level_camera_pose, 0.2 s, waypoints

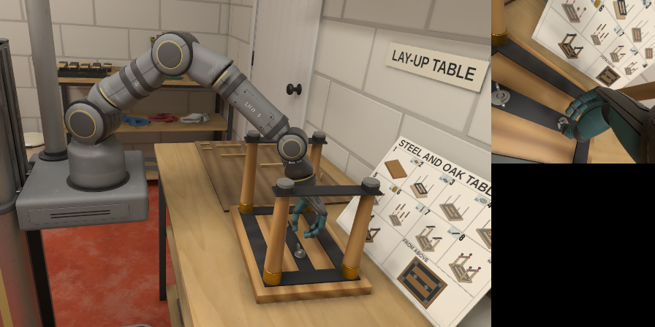R 176 486 745, -28 96 -4, 95 28 -15, 17, tips 13 24 104, 20 54 105, 5 54 105. Base. Camera 571, 4 40 92, 100 -9 0
R544622436472596496595528485017t500500500i500500500m500500500 B500500500

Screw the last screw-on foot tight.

R543620441474596490594528519015t500500501i500501501m500501501
